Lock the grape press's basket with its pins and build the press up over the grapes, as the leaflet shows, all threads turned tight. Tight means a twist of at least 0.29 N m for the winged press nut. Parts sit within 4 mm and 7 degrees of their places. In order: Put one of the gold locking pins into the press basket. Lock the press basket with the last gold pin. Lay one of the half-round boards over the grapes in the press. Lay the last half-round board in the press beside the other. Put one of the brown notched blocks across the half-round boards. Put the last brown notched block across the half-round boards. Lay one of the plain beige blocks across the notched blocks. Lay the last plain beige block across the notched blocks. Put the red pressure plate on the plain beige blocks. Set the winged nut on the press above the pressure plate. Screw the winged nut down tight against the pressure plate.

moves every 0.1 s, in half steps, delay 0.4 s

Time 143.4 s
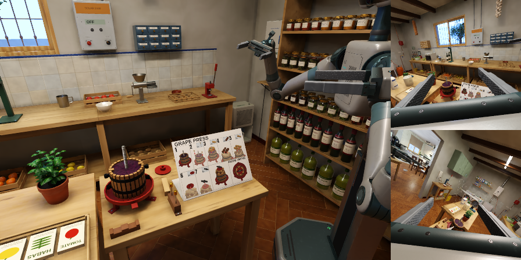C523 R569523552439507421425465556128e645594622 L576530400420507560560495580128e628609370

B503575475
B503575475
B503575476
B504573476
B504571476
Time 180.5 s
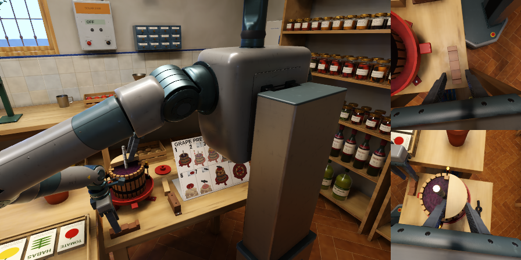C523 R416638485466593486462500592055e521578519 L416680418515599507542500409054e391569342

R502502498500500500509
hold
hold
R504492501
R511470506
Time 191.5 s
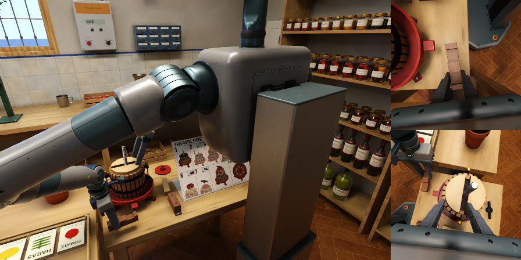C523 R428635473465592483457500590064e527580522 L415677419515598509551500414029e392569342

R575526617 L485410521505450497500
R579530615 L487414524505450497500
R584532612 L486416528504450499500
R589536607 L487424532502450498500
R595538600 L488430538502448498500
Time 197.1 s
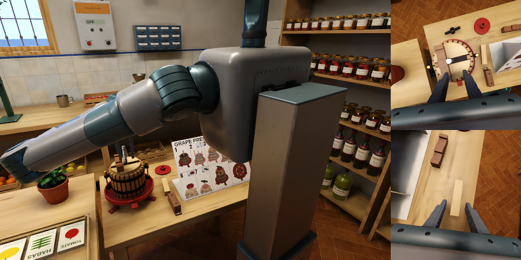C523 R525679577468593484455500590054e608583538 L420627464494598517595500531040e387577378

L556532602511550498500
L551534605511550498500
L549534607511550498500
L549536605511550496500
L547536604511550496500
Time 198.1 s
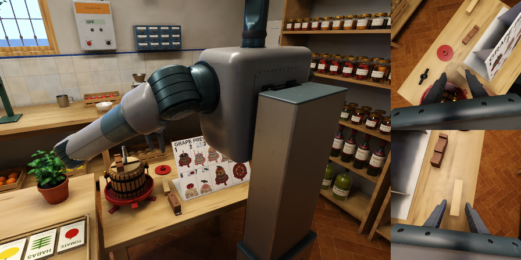C523 R525679577468593484455500590054e608583538 L450640502512595527591500459054e398588410

L555552588510548492500
L563560579510548490500
L574572565511548488500
L586584549511546486500
L594596529511542486500
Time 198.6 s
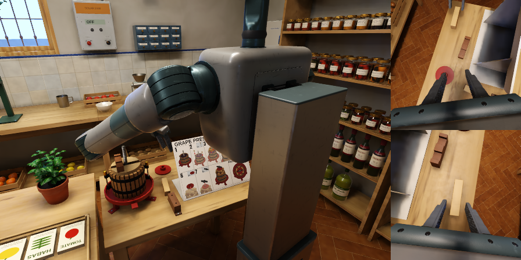C523 R525679577468593484455500590054e608583538 L459648521525593526574499433054e407590426

L595602514511536486500
L582596501509528488500
L564582496506520489500
L538554494
L519528496
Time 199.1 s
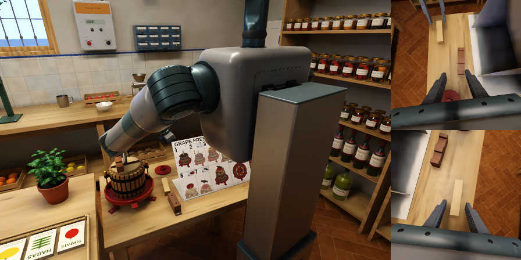C523 R525679577468593484455500590054e609583538 L477666535542588520545499411054e421595439

hold
hold
hold
hold
hold
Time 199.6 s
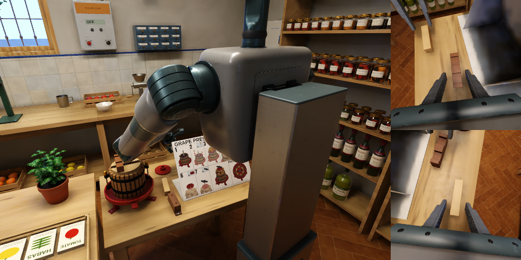C523 R526679577468593484455500590054e609583538 L487679535550585518534500406054e432602442

hold
L499496496
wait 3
L498518498
L498536498
L499548496500502500500
L499544496
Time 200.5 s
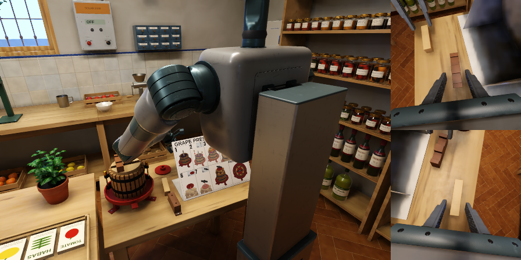C523 R525679577468593484455500590054e608583538 L487679535550585518534500406054e432602442

L499536496
L499528496
L500516498
hold
hold
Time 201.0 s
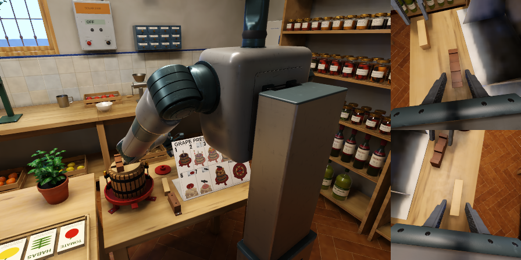C523 R525679577468593484455500590054e608583538 L487686534550585517534499406054e435604443

hold
L499498496500500500460
L499496496500500500460
L499496496500500500463
hold
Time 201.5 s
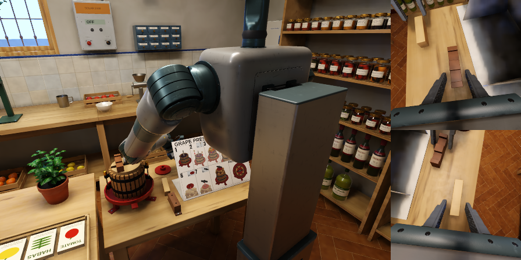C523 R525679577468593484455500590054e608583538 L487689535550585517533500406054e437605443

L498492498
L494468499500498500500
L484440497500494502500
L462412494499488504500
L439396491499480504500
L417392484497474503500
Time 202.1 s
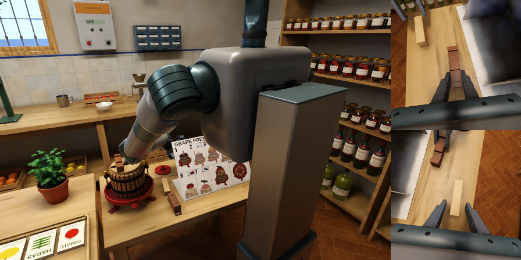C523 R525679577468593484455500590054e608583538 L487689534550585517534499406030e437605443

L406396482497468503500
L402406471498464502500e423472438
L406414461500458500500e426480427
L416424451500454498500
L428432444502452498500
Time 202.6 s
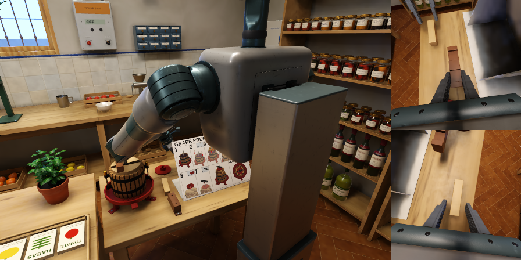C523 R525679577468593484455500590054e608583538 L478673534545587521543500410030e425600438

L440438438502452498500
L449444434502452498500
L456448431500454498500
L460450430500452498500
L460452430500452498500
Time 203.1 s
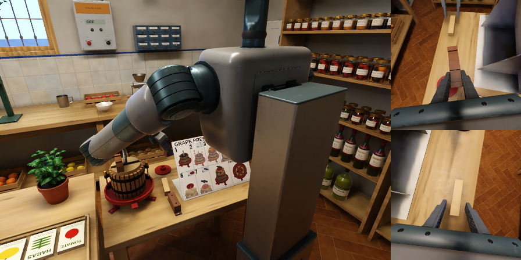C523 R525679577468593484455500590054e609583538 L460657526537587533567500426030e409595423

L460454428500452500500
L461456426500452500500
L459456426502452500500
L459458424502452498500
L457458423502452498500
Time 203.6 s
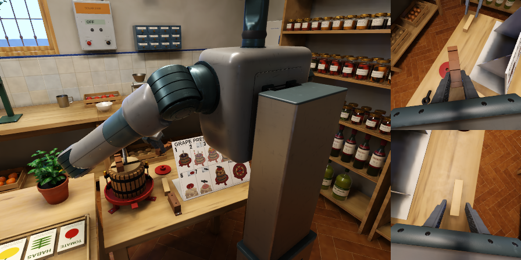C523 R525679577468593484455500590054e608583538 L450646513524586544588500453030e401594405

L458462421500452500500
L456464421500452500500
L454470420500452500500
L452476418502452500500
L451482416502452500500
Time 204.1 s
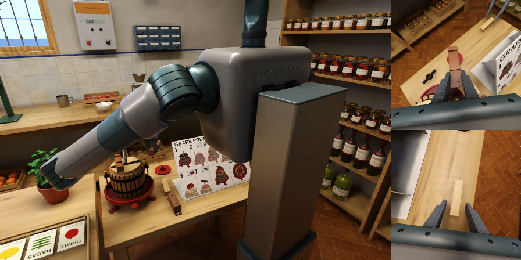C523 R525679577468593484455500590054e608583538 L442637498508586551599500485030e397594390

L451492416502454500500
L455504425502458502500
L462514439500466502500
L476512460500478502500
hold
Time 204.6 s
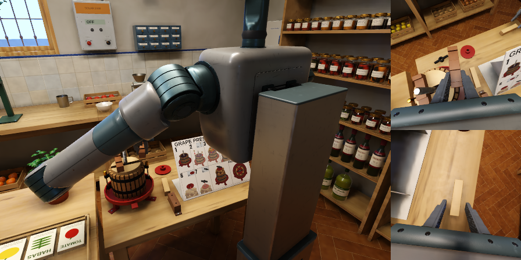C523 R525679577468593484455500590054e608583538 L433632484492586551599500515030e396593377

hold
hold
hold
hold
hold
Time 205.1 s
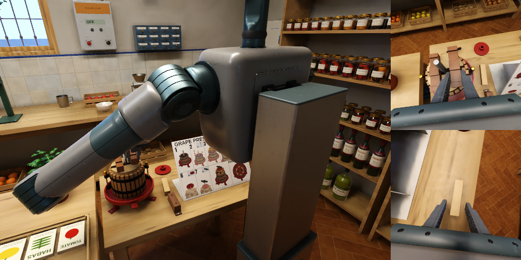C523 R525679577468593484455500590054e608583538 L425633471479585548592501540030e397593367

L502500498
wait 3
R500516498 L497512495
R500532498 L495522493500498498500e499496485
R500542498 L495530493
R500538498 L497526493
R500530500 L499518496
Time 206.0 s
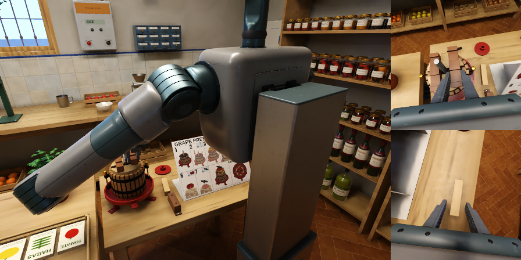C523 R525679577468593484455500590054e608583538 L425633471478585548592501540030e397593367

R500522500
R502514498
R502506498
hold
hold
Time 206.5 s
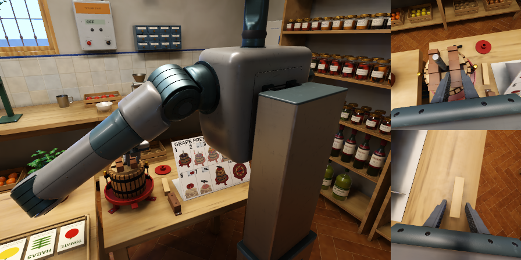C523 R525686577468593483455500589054e605586537 L424638470479585548591500541030e398593365

R500498498500500500460 L500502498500500500510
R500498498500500500460
R500498498500500500460
R500498498502500500490 L502498498
R500492498502500500490 L503492497
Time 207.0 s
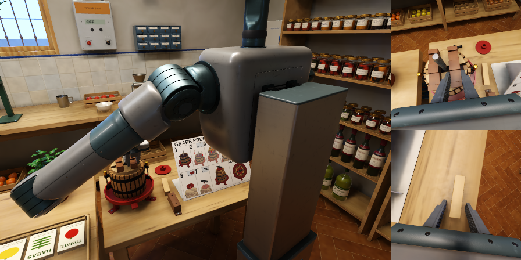C523 R525688577468593484455500590054e604587536 L424638470479585548591500541030e398593364

R495466493500500500490 L506466489
R485436484 L503440478
R464410466 L479428455494506499500
R444400445500500500500 L448438427490510498500
R425400429 L427470402489514496500
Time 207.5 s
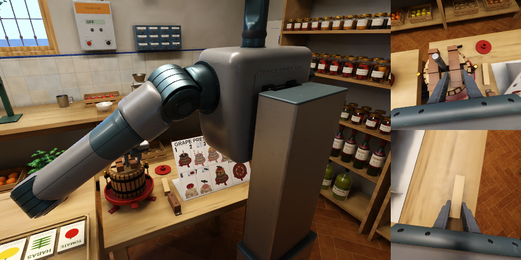C523 R525688577468593484455500590029e604587536 L424639470479585548591500541040e398593364

R413406418 L422502387491514496500
R408414415500500500500 L427534382495514497500
R406420412502500500500e459480518 L435552386497514497500
R407426410e451482518 L448558399496512499500
R405428410502500502500 L459552417496510499500
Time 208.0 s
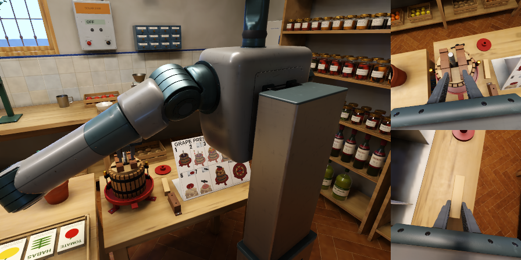C523 R519675572468593484456500590029e608581539 L420628463481587546593501538040e392580355

R405430408502498502500 L477534448
R406430406503498503500 L487518473
R408432404
R408434404503498503500
R409436402502496502500
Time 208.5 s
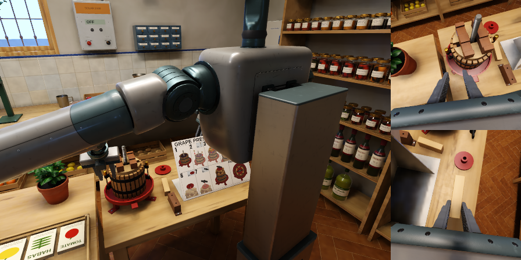C523 R498657553468594486456498590029e601576543 L405637439487589544596500528040e391553332

R407436402503494503500
R407438398
R410440397503494503500
R415442392
R420446388503494503500
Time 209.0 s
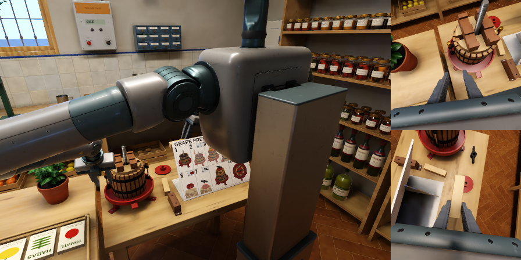C523 R478643534467594488455495589029e586575544 L403640436488589543596500527040e392550330

R425450382503494503500 L504496499
R431454376503494503500
R438460370
R445466367502496502500
R445474365501498504500
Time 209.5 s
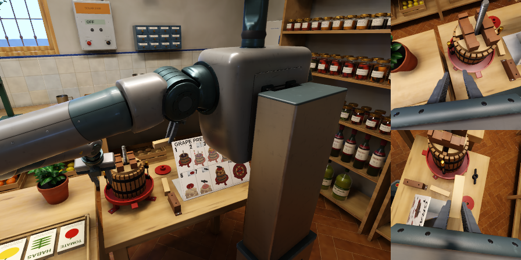C523 R460632513466593489452493587029e565574543 L403640436488589543596500527040e392550330

R438482370501502504500
R421490385501508504500
R404500405503514503500
R399510435503518503500
R410516460503518503500
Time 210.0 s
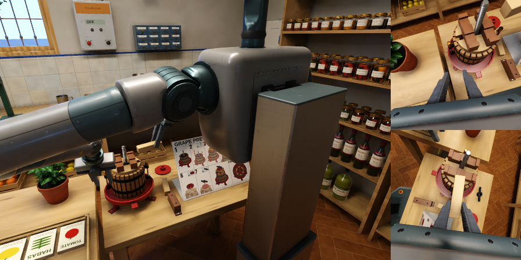C523 R447625490466593490449491586029e543574536 L403640436488589543596500527040e392550330

R441514481502514502500
hold
hold
R502498502
hold
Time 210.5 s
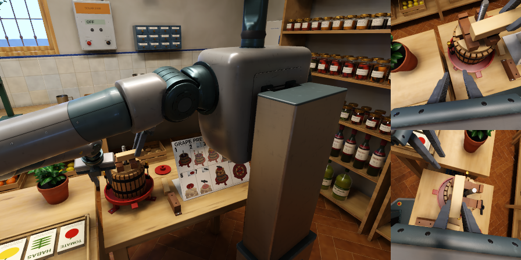C523 R427625469464593495457488590029e521575521 L403640436488589543596500527040e392550330

hold
hold
hold
hold
R506496501
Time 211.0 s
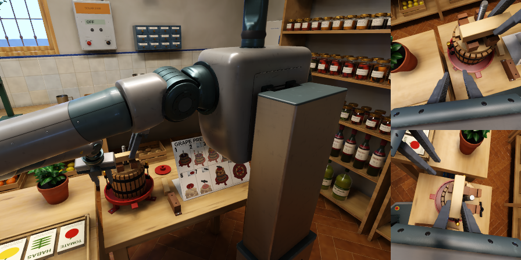C523 R423626468463593496460488591029e518575518 L404640436488589543596500527040e392550330

hold
hold
hold
R502498498
hold
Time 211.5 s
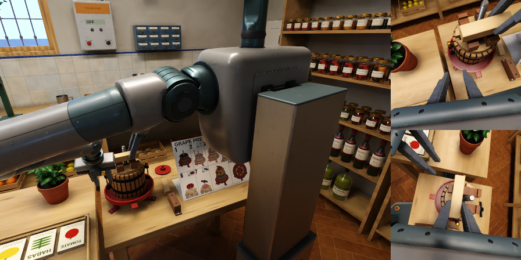C523 R423626468463593496460488591029e518575518 L403640436488589543596500527040e392550330

R502502498
R504508501
R504514501
R504514501
R502510500
R502506498
R502504498
R505504497498500500500
